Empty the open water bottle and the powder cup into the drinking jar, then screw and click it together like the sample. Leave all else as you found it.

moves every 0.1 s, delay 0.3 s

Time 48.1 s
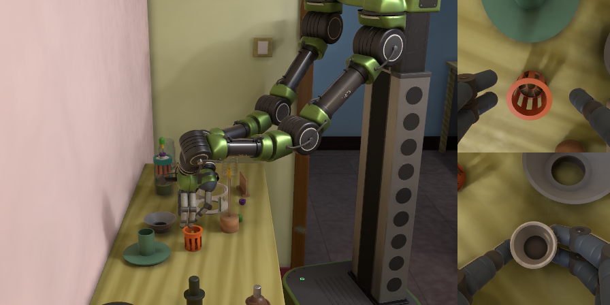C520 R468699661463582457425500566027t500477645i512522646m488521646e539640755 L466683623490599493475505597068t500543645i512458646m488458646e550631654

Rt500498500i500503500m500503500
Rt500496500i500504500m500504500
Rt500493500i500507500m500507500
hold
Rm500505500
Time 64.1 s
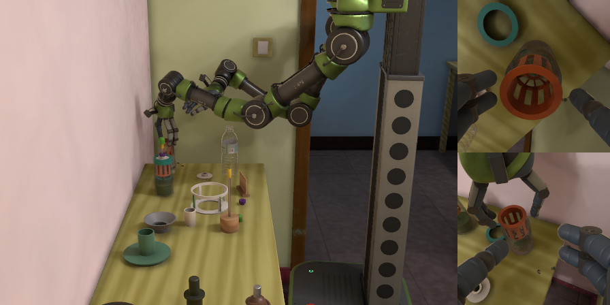C520 R462652794425556464457500590046t500468645i512531646m488531646e572659815 L439674772503600497444504583068t500543646i512458646m488458646e526634726

L505480499t500492500i500508500m500508500
L512470497t500488500i500512500m500512500
L526469494501500501500t500488500i500512500m500512500
L544478488502500501500t500488500i500512500m500512500
L556496484502500501500t500499500i500501500m500501500
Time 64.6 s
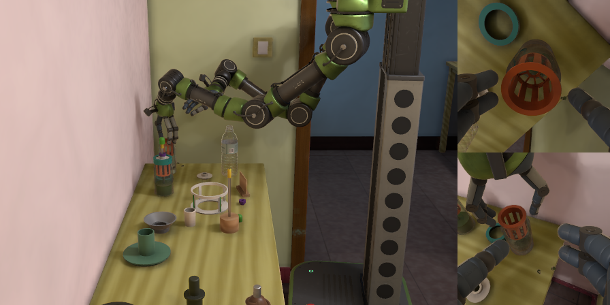C520 R461652794425556464457500590046t500468645i512531646m488531646e572659815 L439671772503600497444504583064t500541646i512460646m488460646e525634726

L560514480502500501500t500495499i500503500m500503500
L558530480501500501500t500496500i500503500m500503500
L552543481501500501500t500495500i500505500m500505500
L545549483i500505500m500505500
L537551485t500498500i500502500m500502500
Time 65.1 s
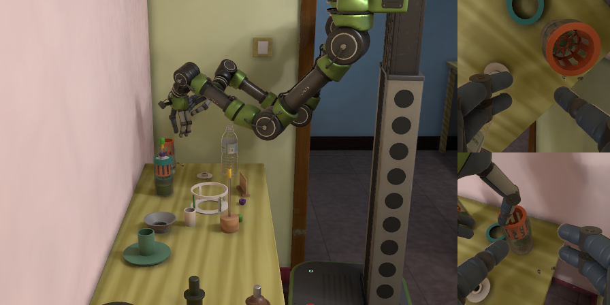C520 R462652794425556464457500590046t500468645i512531646m488531646e572659815 L455665768501600499444501583039t500528646i512472646m488472646e536645722

L529545488t500493498i500504499m500504499
L520534492t500498500i500501500m500501500
L513522495t500501500
hold
hold
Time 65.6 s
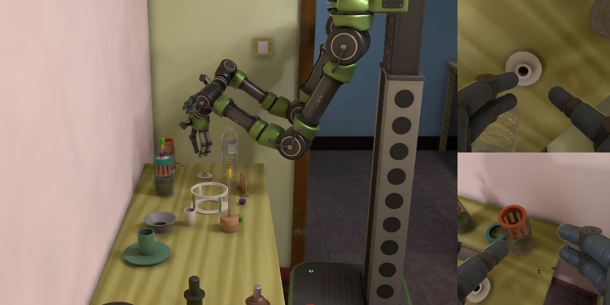C520 R462652794425556464457500590046t500468645i512531646m488531646e572659815 L472684761500600500444500583027t500522645i512478646m488477646e556658714

hold
hold
L500506500
L500513500
L501523500
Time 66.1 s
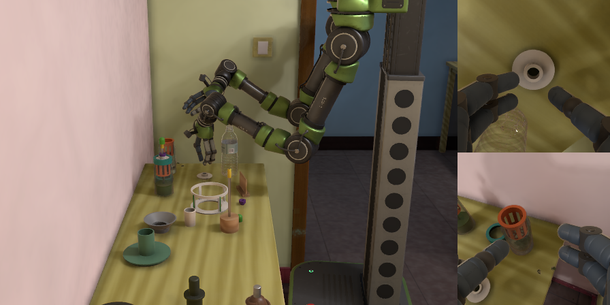C520 R462652794425556464457500590046t500468645i512531646m488531646e571659815 L475689760500600500444500583027t500522645i512478646m488478646e560660712

L501529499
L501529499
L501525499
L501515500
hold
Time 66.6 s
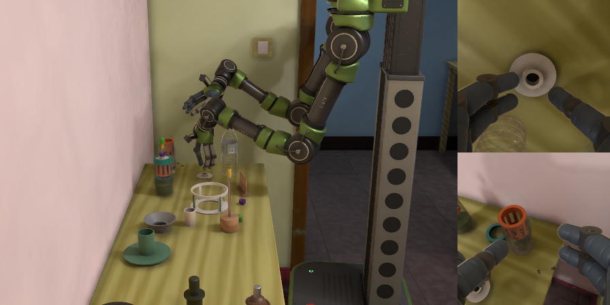C520 R462652794425556464457500590046t500468645i512531646m488531646e572659815 L475695760500600500444500583028t500523645i512478646m488478646e562661712

L501502500
hold
hold
Lt500498500i500502500m500502500
Lt500496500i500504500m500504500
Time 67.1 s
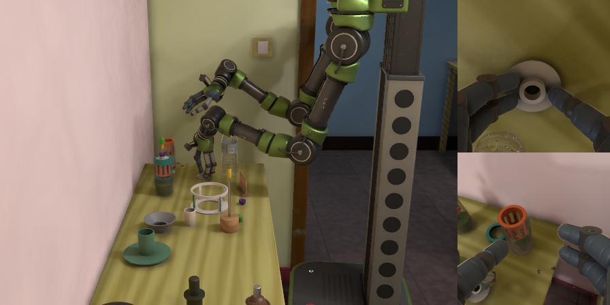C520 R462652794425556464457500590046t500468645i512531646m488531646e572659815 L475702760500600500444500583027t500522645i512478646m488478646e563661711

Li500504500m500504500
Lt500496500i500504500m500504500
Lt500496500i500504500m500504500
Li500504500m500504500
Lt500501500i500501500m500501500
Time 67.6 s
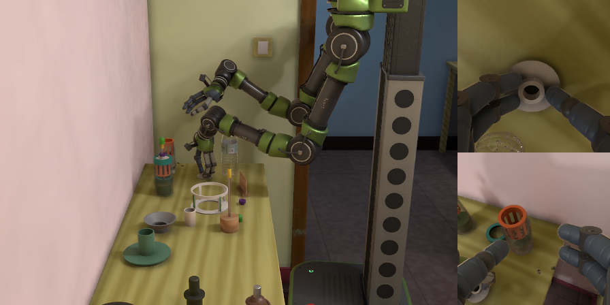C520 R462652794425556464457500590046t500468645i512531646m488531646e572659815 L475702760500600500444500583022t500519645i512481646m488481646e563661711

Lt500497499i500502499m500502499
Lt500494497i500504498m500505498
Lt500492497i500505498
Lm500505498
Li500505498m500505498
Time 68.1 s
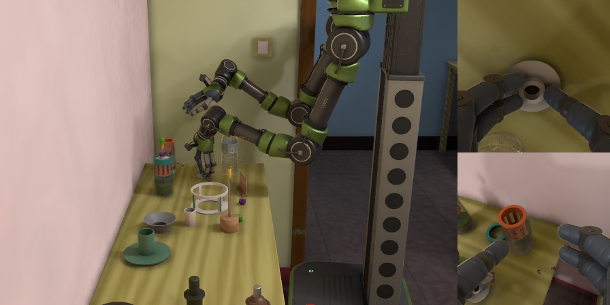C520 R462652794425556464457500590046t500468645i512531646m488531646e571659815 L475702760500600500444500583018t500518645i512483647m488483647e563661711

hold
hold
hold
hold
hold
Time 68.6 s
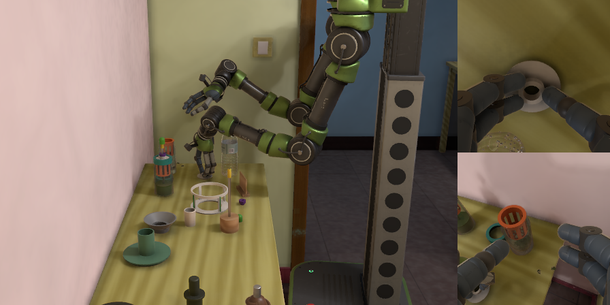C520 R462652794425556464457500590046t500468645i512531646m488531646e571659815 L475702760500600500444500583016t500517644i512484646m488484646e563661711

L500500500
hold
hold
hold
L501495500
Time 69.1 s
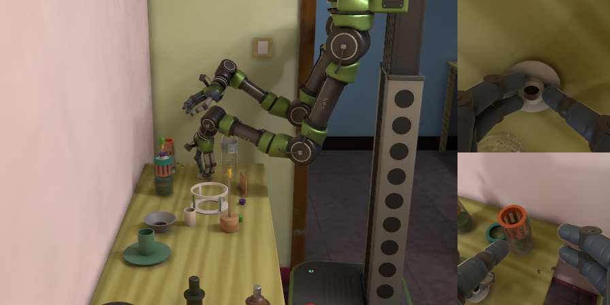C520 R462652794425556464457500590046t500468645i512531646m488531646e571659815 L475702760500600500444500583016t500517644i512484646m488484646e563661711

L500488500
L497475501
L492462502
L486451504
L481444505
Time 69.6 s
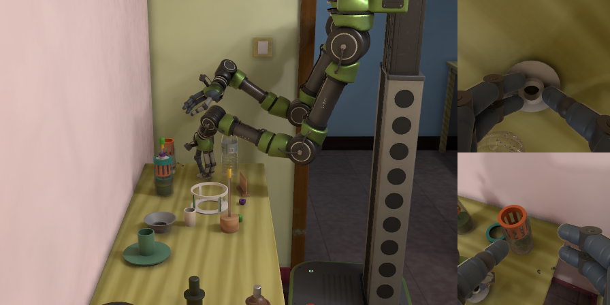C520 R462652794425556464457500590046t500468645i512531646m488531646e571659815 L475701760500600500444500583016t500517644i512484646m488484646e563661711

L477441506
L473440507
L469443509
L464447510
L456457514
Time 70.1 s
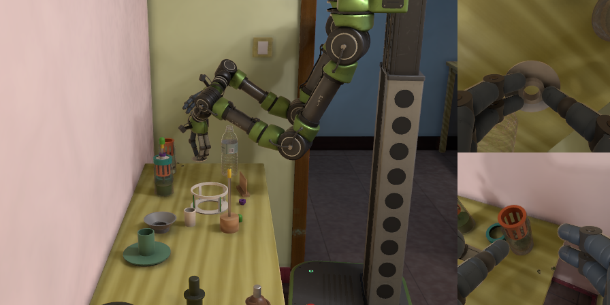C520 R462652794425556464457500590046t500468645i512531646m488531646e572659815 L469683762500600500444500583016t500517644i512484646m488484646e553657715

L450470516
L450486518
L454500517
L465507514
L476508509
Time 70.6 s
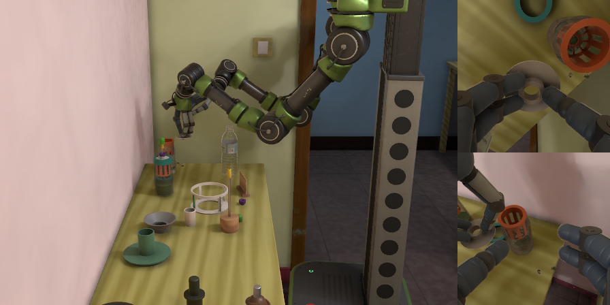C520 R462652794425556464457500590046t500468645i512531646m488531646e572659815 L454663767501600500444501583016t500517644i512484646m488484646e535644722

L488505505
L495502502
hold
hold
hold
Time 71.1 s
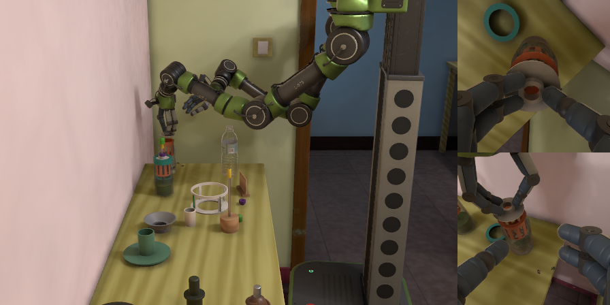C520 R461652794425556464457500590046t500468645i512531646m488531646e572659815 L439665772501600500444501583016t500517644i512484646m488484646e526634726

L501503499501500501500
L501506498502500501500
L501510497502500501500
L502512497502500501500
L502511498
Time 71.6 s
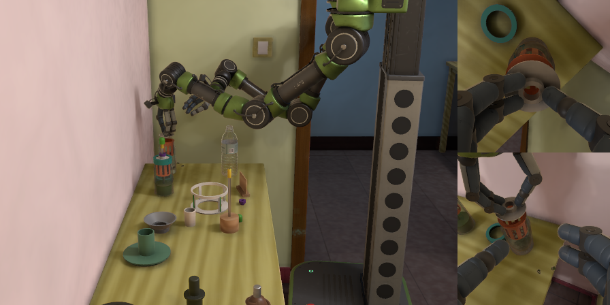C520 R462652794425556464457500590046t500468645i512531646m488531646e572659815 L439665772500600500444500583016t500517644i512484646m488484646e526634726

L501509499
L501506500
hold
hold
hold
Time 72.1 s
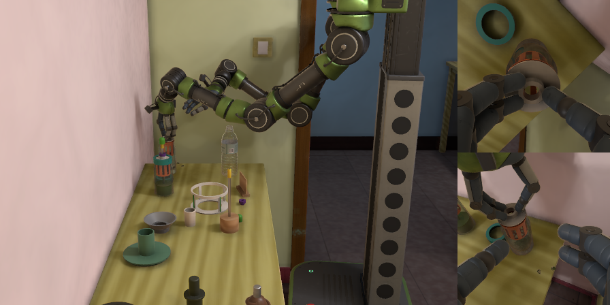C520 R462652794425556464457500590046t500468645i512531646m488531646e572659815 L439670772499600502444498583016t500517644i512484646m488484646e527636724

L501500499
Lt500496499i500503499m500503499
Lt500499500i500501500m500501500
L501499499t500501500i500499500m500499500
Lt500503500i500497500m500497500
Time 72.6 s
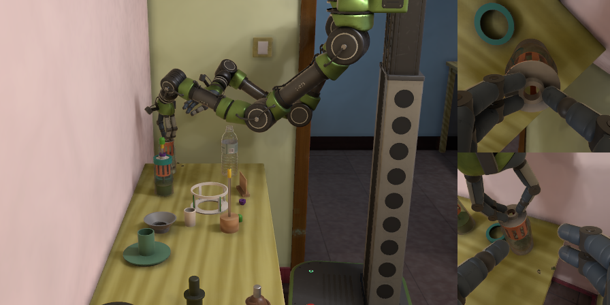C520 R462652794425556464457500590046t500468645i512531646m488531646e572659815 L439670772499600502444498583016t500517644i512484646m488484646e527636724

Lt500504500i500496500m500496500
hold
Li500497500m500497500
Li500497500
Li500498500
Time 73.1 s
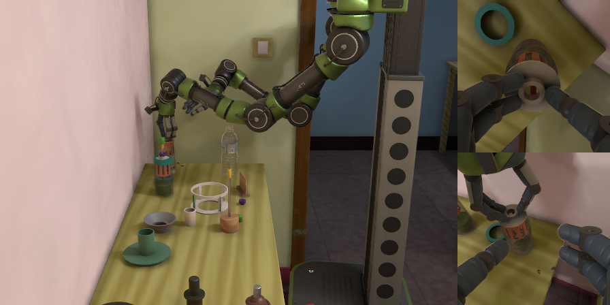C520 R462652794425556464457500590046t500468645i512531646m488531646e572659815 L439670772499600502444498583022t500520645i512481646m488481646e527636724

L501493499i500499500
L501486498t500503500i500497501m500496501
L500477489500496501500t500513500i500488501m500488501
L499474477499491503500t500521501i500479501m500479501
L497486460499485503500t500521500i500479500m500479500
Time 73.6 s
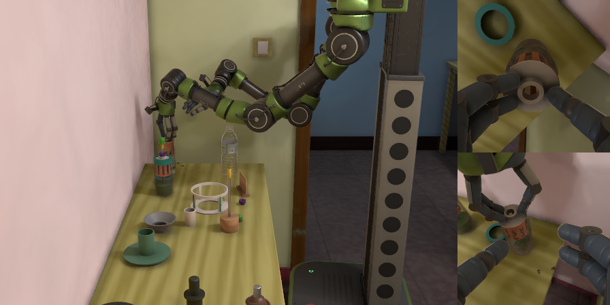C520 R462652794425556464457500590046t500468645i512531646m488531646e572659815 L439670772499600502444498583026t500522645i512479645m488479646e527636724

L495505449499481502500i500485500
L494529450499482500500t500507500
L496548459499485498500
L499559475499491497500
L502561487499496496500m500499500
